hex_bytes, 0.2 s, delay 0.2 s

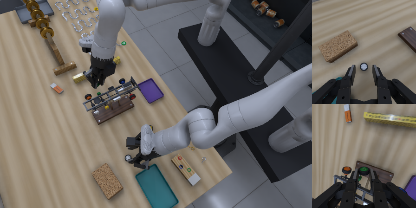R -171 685 462, -24 96 -17, 66 29 69, 25. L -29 760 209, -61 80 -1, -2 0 100, 40. Camera 828, 6 88 48, 100 -7 0

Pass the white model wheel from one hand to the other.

7C67EB8357958048FCFFD800800800800800800886
